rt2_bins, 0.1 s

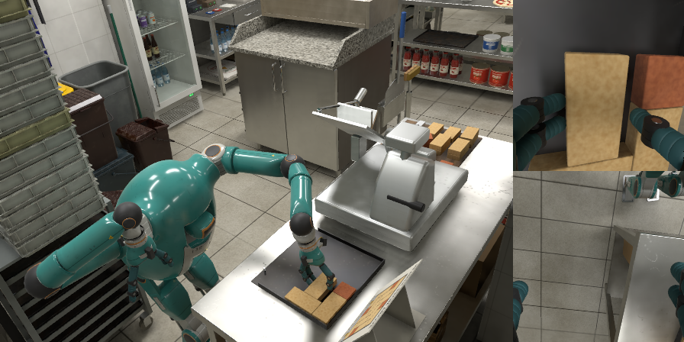R 271 -359 262, 0 0 -100, 0 100 0, 126, tips 0 -75 146, 12 74 147, -12 74 147. L 621 8 40, 26 -5 -97, 95 -19 26, 58, tips 0 38 145, 12 -37 147, -12 -37 146. Base. Camera 1082 -899 1190, -49 67 -56, 85 52 -12

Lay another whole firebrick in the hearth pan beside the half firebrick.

0 128 128 128 128 128 128 0 128 128 128 128 128 128 128 128 128 132 127 128 128 128 128 139 128 128 128 128 128 128 128 128 128 128 128 128
